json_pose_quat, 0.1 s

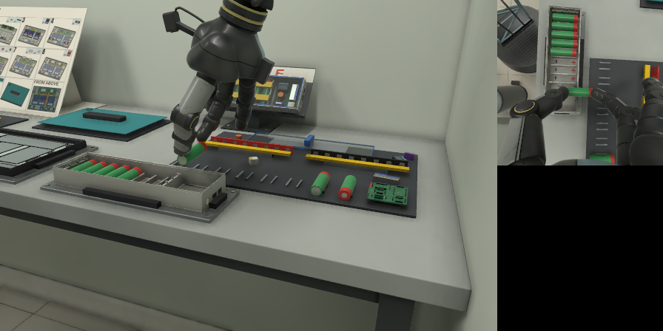R 636 80 91, -27 30 -91, 69 72 3, 39, tips 0 -33 176, 30 113 166, 0 30 178, -30 113 166. Base. Camera 467 -522 269, 37 86 -34, 92 -39 2
{"arm": {"position": [0.636, 0.080, 0.091], "rotation": [0.186, -0.363, -0.909, -0.090], "gripper": 0.039, "thumb": [0.000, -0.033, 0.176], "index": [0.030, 0.113, 0.166], "middle": [0.000, 0.030, 0.178], "ring": [-0.030, 0.113, 0.166]}, "base": [0.000, 0.000, 0.000]}

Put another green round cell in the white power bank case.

{"arm": {"position": [0.574, 0.098, 0.089], "rotation": [0.189, -0.362, -0.908, -0.091], "gripper": 0.024, "thumb": [0.000, -0.030, 0.175], "middle": [0.000, 0.025, 0.177]}}
